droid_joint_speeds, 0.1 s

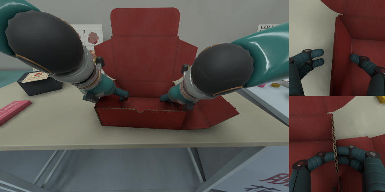R joints 75 47 -90 116 -156 78 14, 487 -115 15, 65 -3 -76, -4 -100 0, 0, tips 0 -9 129, 12 6 129, -12 6 130. L joints 92 50 -104 120 -146 66 19, 477 118 34, 58 -3 -82, -4 -100 1, 54, tips 0 37 139, 12 -34 134, -12 -34 134. Torso joints 475. Base. Head 0 35. Camera 196 0 244, 82 0 -57, 0 -100 0

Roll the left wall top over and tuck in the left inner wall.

[0.02, 0.00, 0.02, -0.03, 0.14, -0.05, -0.06, 1.00, 0.000, 0.000, 0.000, 0.000, 0.000, 0.000, 0.000, 0.000, 0.000, 0.00, 0.01, 0.00, 0.00, 0.00, -0.01, 0.00, 0.58, 0.000, 0.000, 0.000, 0.000, 0.000, 0.000, 0.000, 0.000, 0.000, 0.000, 0.000, 0.000, 0.00, 0.00, 0.00]
